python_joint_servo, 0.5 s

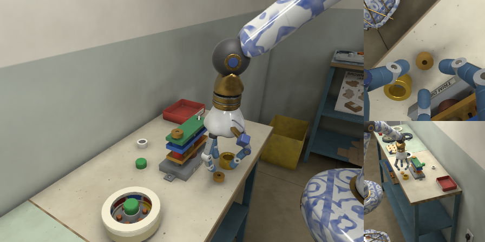R joints -5 15 19 116 -7 50 12, 423 143 60, 1 0 -100, 96 28 1, 43, tips 0 -30 146, 26 14 147, -26 14 146. Torso joints 466. Base. Camera 252 610 431, 46 -75 -47, -86 -52 0
arm.servo_j([-0.083, 0.264, 0.336, 2.024, -0.120, 0.866, 0.206])
arm.gripper.move(0.043)
arm.move_thumb(0.000, -0.030, 0.146)
arm.move_index(0.026, 0.014, 0.147)
arm.move_middle(-0.026, 0.014, 0.146)
torso.move(0.466)
base.move(0.000, 0.000, 0.000)

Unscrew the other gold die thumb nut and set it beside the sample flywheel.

arm.servo_j([-0.181, 0.210, 0.177, 1.874, -0.050, 1.059, 1.130])
arm.move_index(0.025, 0.015, 0.147)
